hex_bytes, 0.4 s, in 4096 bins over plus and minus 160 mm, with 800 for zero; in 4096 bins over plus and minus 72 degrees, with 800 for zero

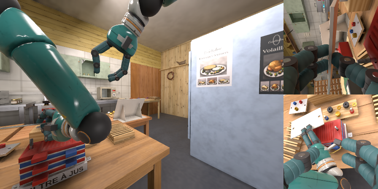R -122 -64 316, -60 74 29, 73 37 57, 30, tips 0 -24 145, 12 23 147, -12 23 146. L -325 105 315, -92 9 39, 3 99 -16, 0, tips 0 8 144, 12 -7 147, -12 -8 146. Base. Head 1 1. Camera 293, 0 3 100, 100 0 0

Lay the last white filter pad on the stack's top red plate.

800800800800800800C328008008008008008008008008008F094461D90E903761FFD8008008008008037EF800800800800800800800800
